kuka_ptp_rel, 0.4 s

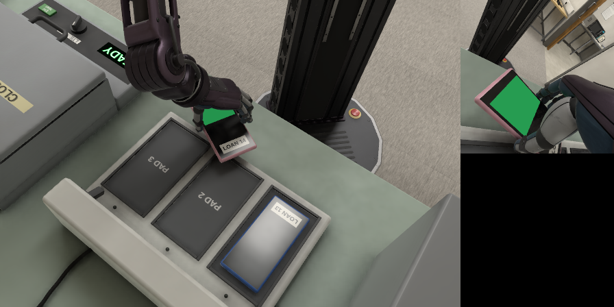R joints 74 76 -108 77 -48 72 51, 347 -395 75, 6 3 -100, -35 94 0, 67, tips 13 1 105, 17 82 106, 3 81 106, -11 76 102, -23 80 90. Torso joints 722. Camera 765 -455 644, -51 10 -85, 14 99 4

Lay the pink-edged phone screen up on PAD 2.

PTP_REL {A1 -1.20, A2 -0.40, A3 1.55, A4 -3.09, A5 4.81, A6 -6.24, A7 6.30}
GRIP(52.4)
